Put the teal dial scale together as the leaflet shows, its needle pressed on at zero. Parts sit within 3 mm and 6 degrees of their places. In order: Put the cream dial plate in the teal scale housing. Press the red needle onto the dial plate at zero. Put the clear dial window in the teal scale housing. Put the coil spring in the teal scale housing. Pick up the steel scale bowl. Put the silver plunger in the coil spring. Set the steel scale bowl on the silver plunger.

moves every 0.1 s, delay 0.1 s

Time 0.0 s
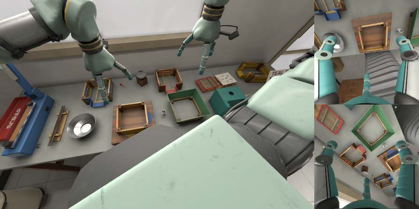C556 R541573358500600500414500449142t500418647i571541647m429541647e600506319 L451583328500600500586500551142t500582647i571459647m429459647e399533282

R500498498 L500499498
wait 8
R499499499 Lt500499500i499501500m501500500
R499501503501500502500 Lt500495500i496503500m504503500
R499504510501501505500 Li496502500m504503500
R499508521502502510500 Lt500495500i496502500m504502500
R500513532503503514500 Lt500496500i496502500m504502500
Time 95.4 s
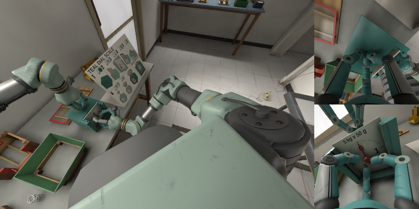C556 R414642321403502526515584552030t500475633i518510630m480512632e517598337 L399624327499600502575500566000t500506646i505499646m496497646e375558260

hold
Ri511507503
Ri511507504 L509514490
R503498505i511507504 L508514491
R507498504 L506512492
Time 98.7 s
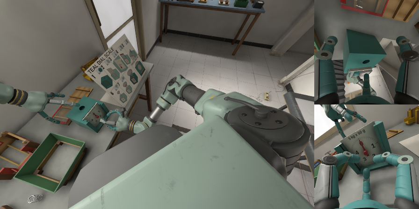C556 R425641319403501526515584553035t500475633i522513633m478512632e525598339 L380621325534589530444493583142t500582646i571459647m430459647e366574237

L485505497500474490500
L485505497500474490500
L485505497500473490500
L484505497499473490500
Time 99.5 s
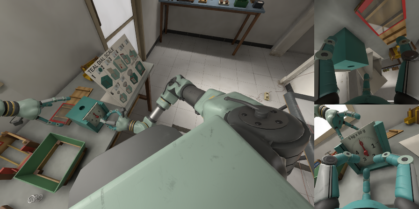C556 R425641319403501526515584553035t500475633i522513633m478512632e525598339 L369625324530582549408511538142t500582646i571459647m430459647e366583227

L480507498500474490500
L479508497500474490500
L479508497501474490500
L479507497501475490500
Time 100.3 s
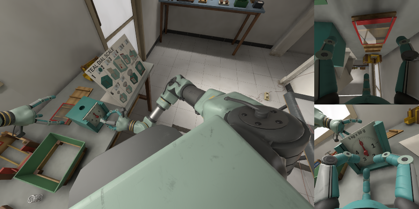C556 R425641319403501526515584553035t500475633i522513633m478512632e525598339 L355630324517576563406532486142t500582646i571459647m430459647e369591220

L496499499501495499500
hold
L502499499500499500500
hold
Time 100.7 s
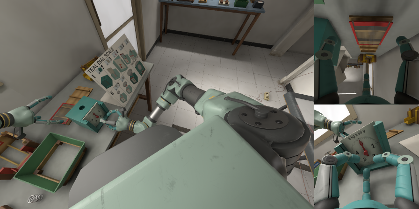C556 R425641319403501526515584553035t500475633i522513633m478512632e525598339 L353631324514575565409536479142t500582646i571459647m430459647e369592219

hold
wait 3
L500504502501500501500
L498511504502500502500
L497521507503500502500
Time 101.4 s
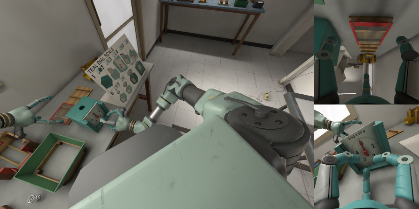C556 R425641319403501526515584553035t500475633i522513633m478512632e525598339 L353631324514575565409535479142t500582646i571459647m430459647e369592219

L496528508503500502500
L498530506
L499529503
L501521501501500501500
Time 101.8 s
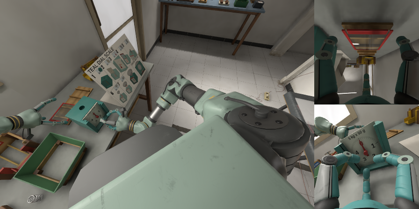C556 R425641319403501526515584553035t500475633i522513633m478512632e525598339 L351640326513573567408535480142t500582646i571459647m430459647e372596222

L501514500
hold
hold
hold
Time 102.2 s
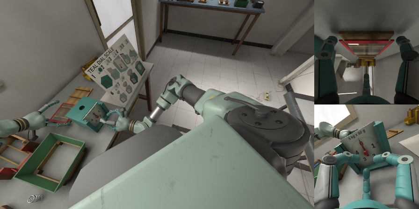C556 R425641319403501526515584553035t500475633i522513633m478512632e525598339 L351645326512573567408534480142t500582646i571459647m430459647e374599222

hold
hold
hold
L502498500
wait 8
R502499500 L502498499
hold
hold
hold
Lt500495500i496502500m503502500
Lt500487500i490506500m510506500
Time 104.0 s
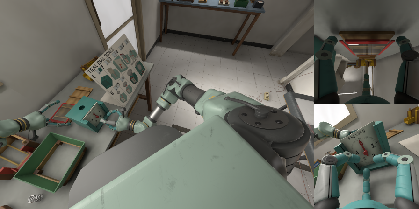C556 R425641319403501526515584553035t500475633i522513633m478512632e525598339 L351645326512573567408534480142t500582646i571459647m430459647e374599222

Lt500488500i490505500
Lt500490500i491505499m509505499
Lt500503501i502499500m509506500
Lt500506500m509506499
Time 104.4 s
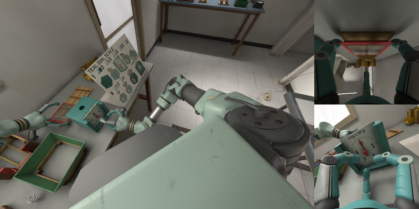C556 R425641319403501526515584553035t500475633i522513633m478512632e525598339 L351645326512573567408534480124t500571646i562463646m442466647e374599222

Lm510506500
Lm510506500
Lt500498500i499501500m501501500
Lt500488501i489506502m507504500
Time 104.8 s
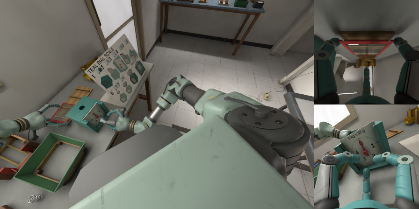C556 R425641319403501526515584553035t500475633i522513633m478512632e525598339 L351645326512573567408534480121t500577646i565462647m453473647e374599222

Lt500493500i498501500m503502500
Lt500496500i502499499m504502500
Lt500495501i497504501m504502500
Lt500489502i485510503m512507499
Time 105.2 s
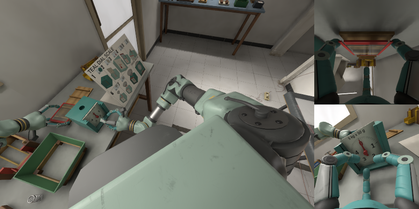C556 R425641319403501526515584553035t500475633i522513633m478512632e525598339 L351645326512573567408534480113t500570646i563462646m457475647e374599222

Lt500482501i475516503m519511496
Lt500481501i474517502m518510496
Lt500476500i475522500m515509496
Li478525500m508505498
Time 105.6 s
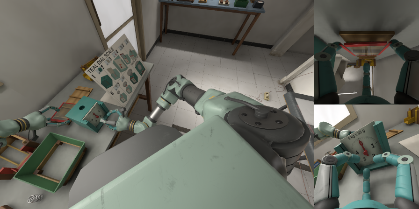C556 R425641319403501526515584553035t500475633i522513633m478512632e525598339 L351645326512573567408534480094t500567647i555458647m475486643e374599222

Li481527500
Lt500478500i482529500m501500500
hold
hold
